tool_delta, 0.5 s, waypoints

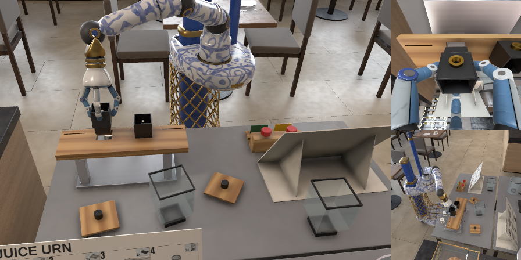R -284 655 905, 5 92 -38, 92 -20 -34, 58, tips 0 -38 146, 35 20 146, -28 16 146. Base. Camera 891, 2 62 79, 100 -3 0

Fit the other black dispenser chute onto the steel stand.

R499501505502502502485t501517495i481482492m509494497 B500500500
